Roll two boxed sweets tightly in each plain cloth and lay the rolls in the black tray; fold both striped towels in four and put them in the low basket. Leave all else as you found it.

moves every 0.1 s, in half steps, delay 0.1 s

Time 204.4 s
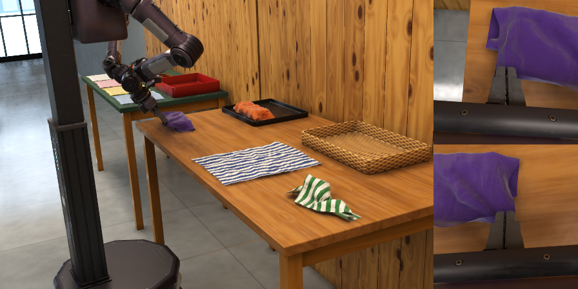C518 R437631763553582523538501408002e468553699 L422631806553582523538501408002e380532858

R496506499 L485506497e493510497
R496508499 L482508493e489516494
R494508501 L480508493e487516494
R494508501 L481508495e489512494
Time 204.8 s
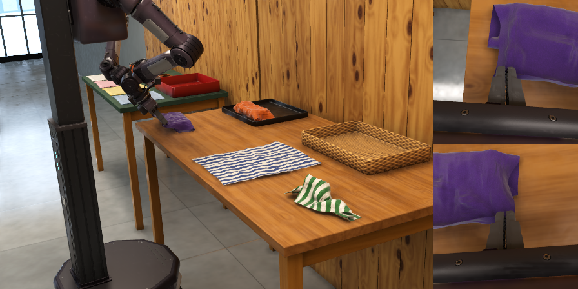C518 R437633763553582523538501408002e468554700 L419632806553582523538501408002e379534857

R496508499 L485508497e491510496
R498504498 L491504496
hold
L497498496
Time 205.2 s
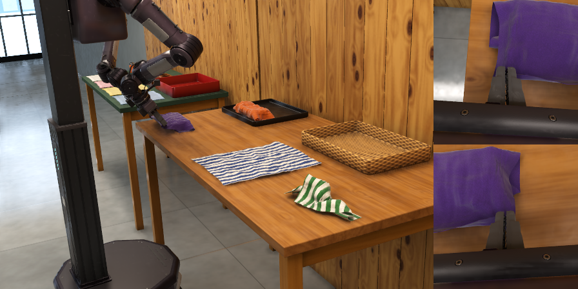C518 R436634763553582523538501408002e468553702 L417634806553582523538501408002e377536856

hold
R500500498 L498500498
R500506498 L500506498
R500514498 L502512500e486508499
R500518500 L504516499e479510498
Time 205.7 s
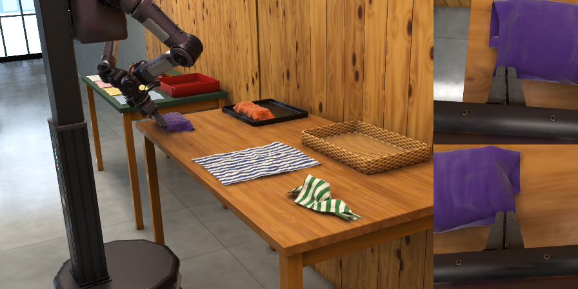C518 R436635763553582523538501408002e468553702 L417635806553582523538501408002e377536856

R502518500 L504518501e479508498
R506514501 L507516503e484506499
R508512501 L511514504e484504501
R509512502 L515510503e486502501
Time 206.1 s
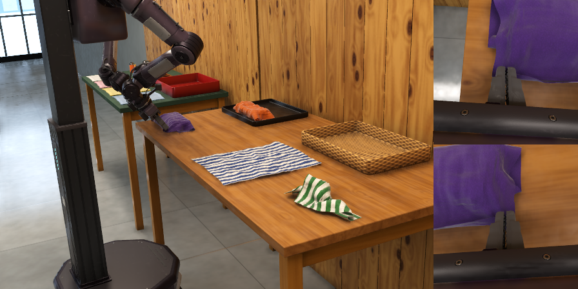C518 R437639764553582523538501408002e468552706 L419639807553582523538501408002e373538856

R511510502 L513508504e486502501
R506504501
hold
R500500498
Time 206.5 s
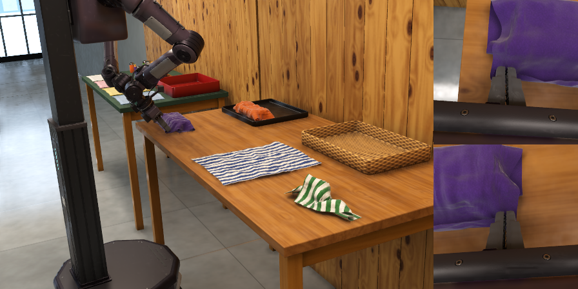C518 R439641764553582523538501408002e469551708 L421641808553582523538501408002e371539856

hold
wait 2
L502500498
L501500496
hold
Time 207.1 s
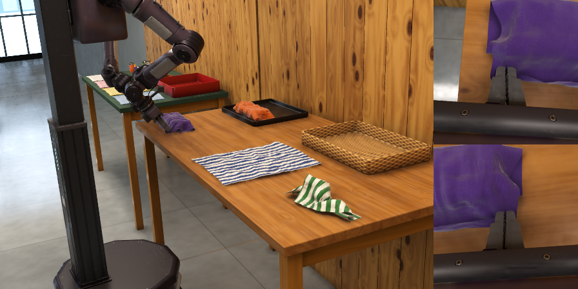C518 R439641764553582523538501408002e469551708 L421641808553582523538501408002e371539856

hold
hold
R499498496500500500514 L500498498500500500514
hold
hold
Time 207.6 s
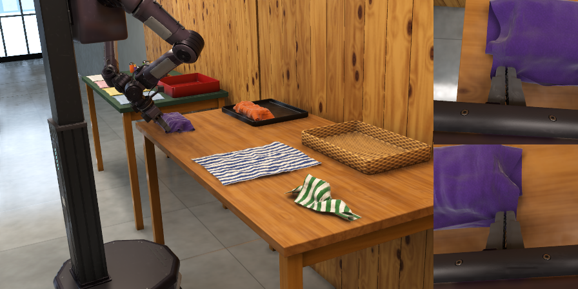C518 R439641764553582523538501408002e469551708 L421641807553582523538501408002e371539856

hold
hold
hold
hold
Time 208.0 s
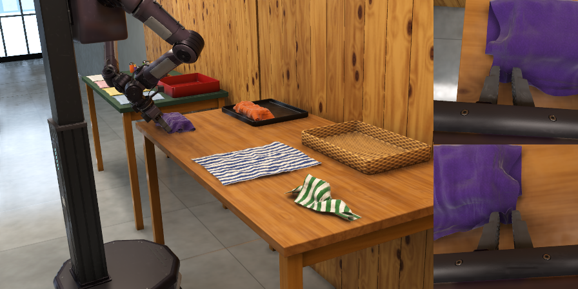C518 R439641764553582523538501408016e469551707 L421641807553582523538501408016e371539856

hold
R491494494 L489494494
R482488491 L480488493e486502501
R482484489 L478484492e478502500
R486482488500500500503 L482482493500500500507e480502500
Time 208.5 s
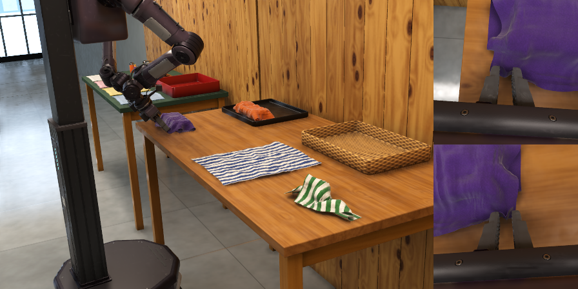C518 R437639763553582523538501408016e468552706 L419639807553582523538501408016e370539856

R492482489500502502500 L491480494500496500500e484498503
R502480489499508506504 L499478496498492502514e482496503
R508476486498512511500 L505476495497486507500e474496503
R511474482497516515500 L505476493494482509521e468498502
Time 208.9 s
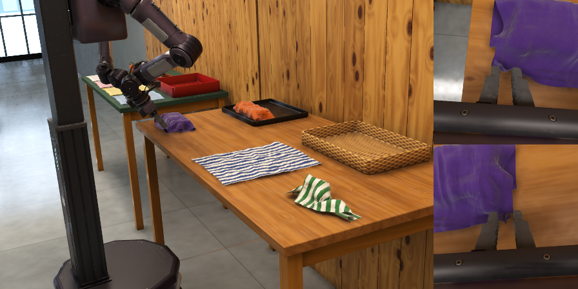C518 R436635762551583521536501407020e468554700 L417635806551583523541500409016e366539856

R511472480495520519500 L504474491492476512500e470496503
R512474477495522519504 L504472491492474514507e469500499
R516476477497524517500 L506474489492472512500
R520476478497526517500 L506480491492472512506
